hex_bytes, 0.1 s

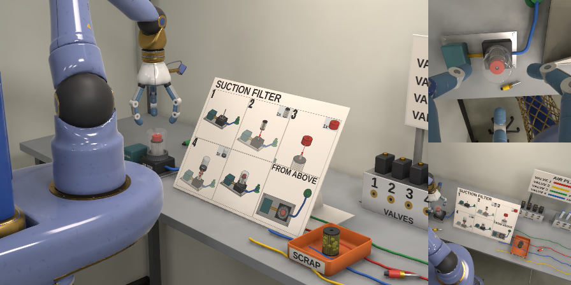R -160 470 1641, 0 100 0, 15 0 -99, 80, tips 0 -48 147, 41 24 146, -41 24 146. Base. Camera 1448, 0 31 95, 100 1 0

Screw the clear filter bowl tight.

7A18C47687FC80172C703800800800800800800800800800800800800
